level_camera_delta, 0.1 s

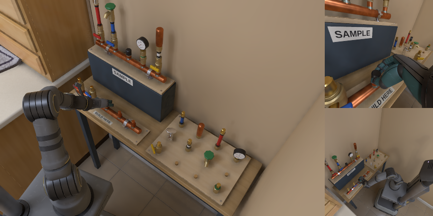R -230 1021 831, 9 79 61, 99 -2 -12, 17, tips 13 25 104, 17 55 105, 5 55 105. Base. Camera 1105, 3 78 62, 100 -4 0

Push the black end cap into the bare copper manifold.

R500499500500500500485t506533484i499479492m499487495 B500500500
